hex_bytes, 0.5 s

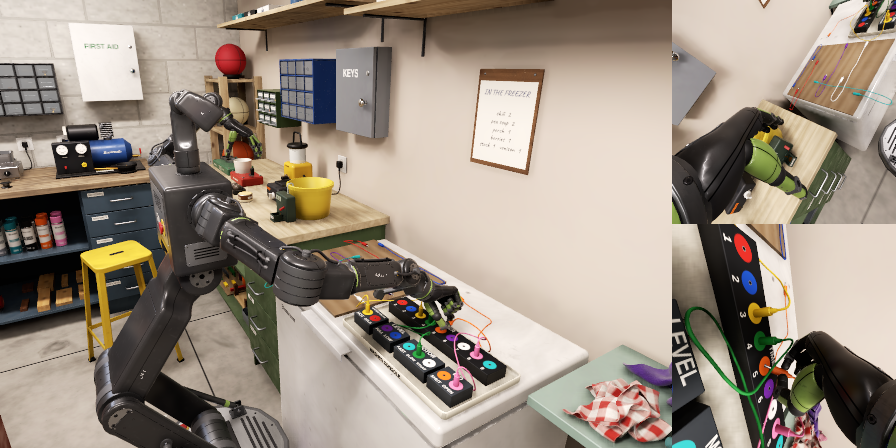R 297 621 944, 50 82 -28, 50 -1 86, 1, tips 18 34 107, 19 55 108, 7 44 65, -10 42 58, -21 41 52. L -354 319 1635, -1 100 0, -100 -1 0, 96, tips 15 12 123, 21 -106 124, 4 -106 125, -13 -107 122, -28 -104 102. Base. Camera 686, 0 34 94, 100 0 0

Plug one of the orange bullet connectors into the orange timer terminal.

8857E6780800800800FF78038237EA8067DE7EF8008007F27F580D7F2800800800800800800800800800000800800800800800800800800800800800800800800800800800800
